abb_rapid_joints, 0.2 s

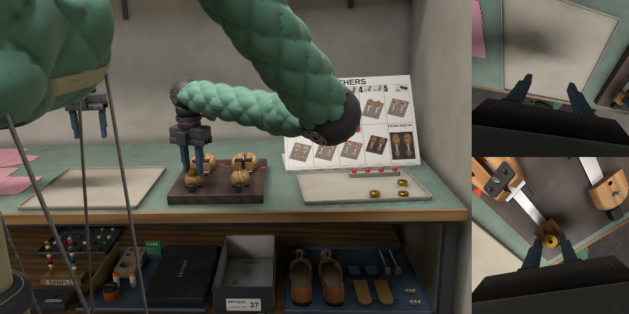R joints 39 23 -68 97 43 -92 72, 654 11 83, 1 -1 -100, -14 -99 1, 34. L joints 46 60 -72 114 62 -79 70, 626 326 173, 0 0 -100, 30 -95 0, 70. Torso joints 945. Base. Camera -509 -623 507, 88 38 -29, 38 -92 -5
T_ROB_R: MoveAbsJ [38.6,23.4,-68.1,97.3,43.1,-92.0,71.5], vmax, fine, tool0;
T_ROB_R: g_MoveTo 33.9;
T_ROB_L: MoveAbsJ [46.4,59.9,-72.4,113.5,62.0,-79.3,70.3], vmax, fine, tool0;
T_ROB_L: g_MoveTo 70.0;
Set_torso [945.5];
Set_base [0.0,0.0,0.0];

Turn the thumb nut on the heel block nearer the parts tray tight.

T_ROB_R: MoveAbsJ [42.9,24.9,-73.6,97.2,47.5,-88.7,45.0], vmax, fine, tool0;
Set_base [0.0,-0.1,0.0];
